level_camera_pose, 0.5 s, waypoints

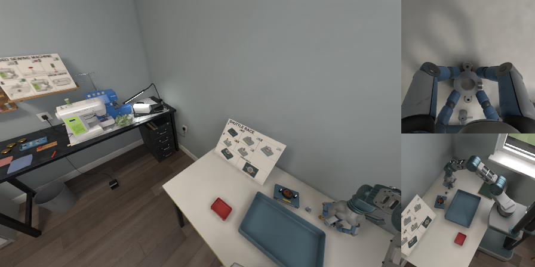R 689 790 261, 1 100 0, -96 0 -27, 52, tips 0 -35 157, 35 0 157, 0 37 157, -37 0 157. Base. Camera 1565, 0 62 78, 100 0 0
R672698315501600500404500473052t500500500i500500500m500500500r500500500 B500500500

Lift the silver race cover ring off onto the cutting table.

R672698315501600500404500473057t500497500i503500500m500504500r496500500
